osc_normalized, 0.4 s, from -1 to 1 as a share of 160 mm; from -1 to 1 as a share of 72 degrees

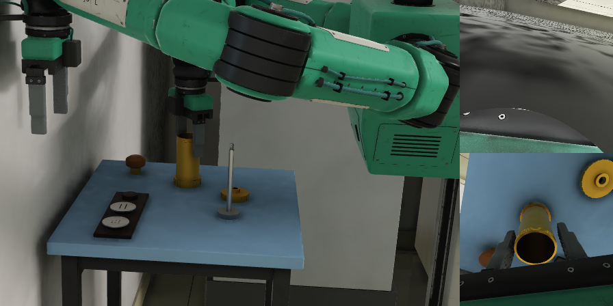R 470 -106 83, -1 1 -100, -57 82 1, 60. L 640 353 261, 0 0 -100, 0 -100 0, 110. Camera 335 1450 557, 3 -95 -30, -100 -4 4

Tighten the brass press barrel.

[0.004, -0.005, 0.004, 0.004, -0.004, 0.701, -0.09, 0.000, 0.000, 0.000, 0.000, 0.000, 0.000, -1.00]
